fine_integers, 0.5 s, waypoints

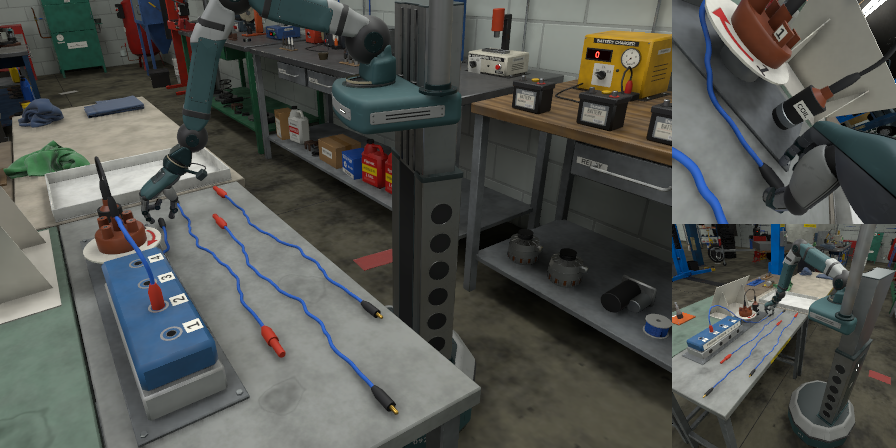R 642 11 850, 6 -20 -98, 96 27 1, 22, tips 15 21 124, 15 71 125, 7 44 74. Base. Camera 415 1296 1414, -17 -88 -45, -98 21 -5
64229,1060,85029,17876,23669,-1789,2174,1496,2079,12400,1514,7141,12524,653,4364,7409,0,0,0

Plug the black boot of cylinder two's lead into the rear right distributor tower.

64149,1170,83569,17823,23723,-1755,1293,1512,2532,12402,1524,6277,12531,610,4368,7385,1,0,-2
